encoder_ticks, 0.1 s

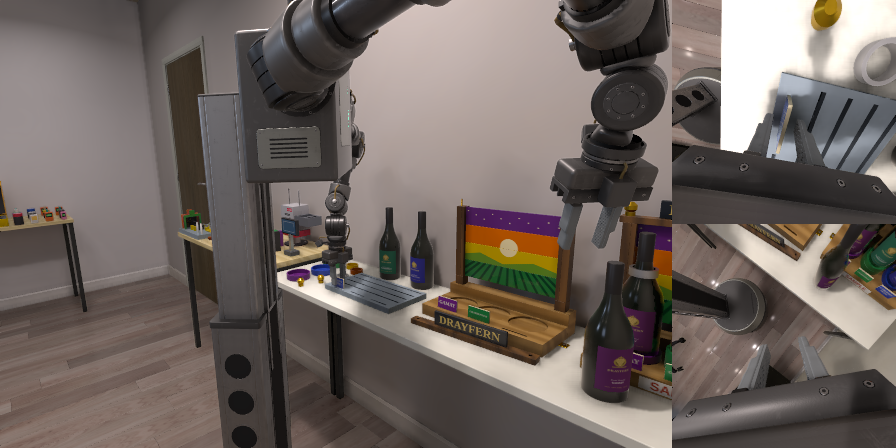R joints 111 48 -125 105 -52 22 -127, 506 -292 391, -4 34 -94, 99 10 0, 40. L joints 19 76 -120 102 12 -24 48, 42 524 44, 0 0 -100, 70 72 0, 30. Torso joints 913. Base. Camera 215 -918 542, -12 97 -19, 99 11 -4
3314,2593,627,3244,1452,2293,601,40,2262,2914,678,3204,2184,1770,2593,30,913,0,0,2048

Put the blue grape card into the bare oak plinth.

3314,2593,627,3244,1451,2293,602,40,2263,2915,677,3206,2184,1769,2590,30,913,0,0,2048
